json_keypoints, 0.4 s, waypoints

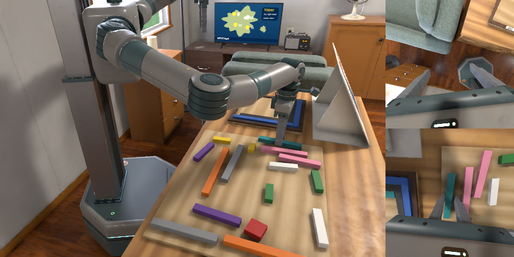R 634 -373 33, -1 -1 -100, -50 -86 1, 30. L 433 360 293, 0 0 -100, 0 -100 0, 128. Base. Camera 276 -1203 595, 5 86 -51, 100 -7 -3
{"right": {"points": [635.1, -372.1, 153.0, 647.1, -351.1, 32.9, 621.9, -394.5, 33.2]}, "left": {"points": [433.1, 359.6, 413.3, 433.0, 285.7, 293.2, 432.9, 433.7, 293.4]}, "base": [0.0, 0.0, 0.000]}

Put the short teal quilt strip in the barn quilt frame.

{"right": {"points": [634.5, -372.1, 148.4, 643.6, -356.3, 28.3, 624.5, -389.3, 28.5]}, "left": {"points": [433.0, 359.8, 413.2, 432.9, 285.9, 293.2, 432.8, 433.9, 293.3]}, "base": [0.1, 0.0, 0.000]}
